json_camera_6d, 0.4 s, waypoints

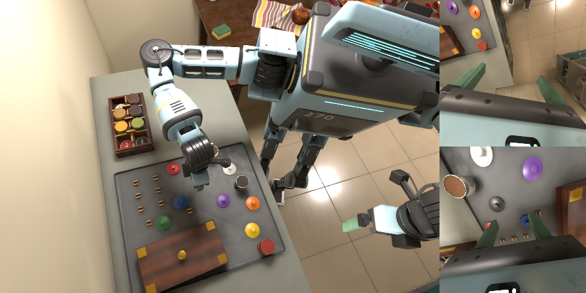R -76 107 870, -9 45 89, 28 87 -41, 64. L 351 194 595, -8 45 89, 99 17 1, 110. Base. Camera 946, 8 -45 -89
{"right": {"position": [-0.076, 0.107, 0.870], "rotation": [0.956, -0.213, 0.200, 0.279, 0.869, -0.408], "gripper": 0.064}, "left": {"position": [0.351, 0.194, 0.595], "rotation": [0.148, -0.877, 0.458, 0.986, 0.169, 0.006], "gripper": 0.110}, "base": [0.000, 0.000, 0.000]}

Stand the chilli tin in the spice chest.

{"right": {"position": [0.033, 0.197, 0.835], "rotation": [0.957, -0.215, 0.197, 0.280, 0.867, -0.412], "gripper": 0.064}, "left": {"position": [0.352, 0.194, 0.595], "rotation": [0.148, -0.877, 0.457, 0.986, 0.170, 0.007], "gripper": 0.110}, "base": [0.000, 0.000, 0.000]}
